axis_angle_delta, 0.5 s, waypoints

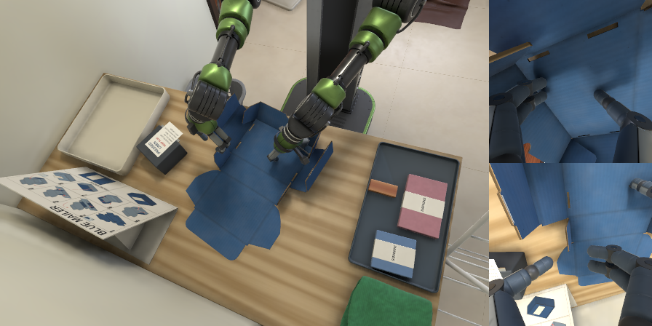R 597 -166 117, 13 8 -99, 17 98 10, 46, tips 0 -32 130, 12 30 131, -12 31 131. L 501 31 20, -12 -13 -98, 81 -58 -2, 70, tips 0 44 144, 12 -43 145, -12 -43 145. Base. Camera 856 230 884, -28 -33 -90, -43 88 -19

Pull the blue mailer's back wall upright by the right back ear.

right position: 1.7 0.3 -3.7; rotation: 0.18 0.97 0.18 2.3; thumb: 0.0 0.1 0.0; index: 0.0 -0.1 0.0; middle: 0.0 -0.1 0.0
left position: -0.3 0.1 -1.3; rotation: 0.28 0.94 -0.21 1.1; gripper: 5.6; thumb: 0.0 -0.1 0.1; index: 0.0 1.2 0.0; middle: 0.0 0.0 0.0
base: 0.0 0.0 0.0
